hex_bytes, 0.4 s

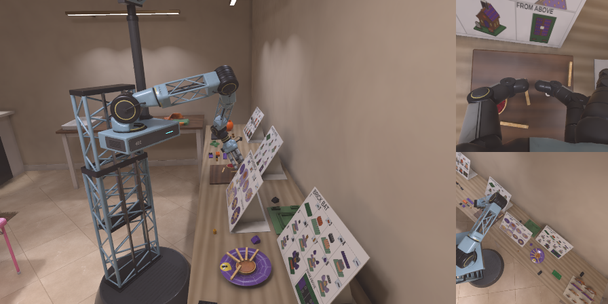R 69 700 1709, 51 86 -8, 3 -10 -99, 9, tips 0 -18 158, 30 124 157, 0 15 160, -30 124 157. Base. Camera 792, -1 34 94, 100 2 0

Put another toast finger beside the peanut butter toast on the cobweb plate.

79F7778EB8147EA7CBF03800800800800800800800800800800800800800800800
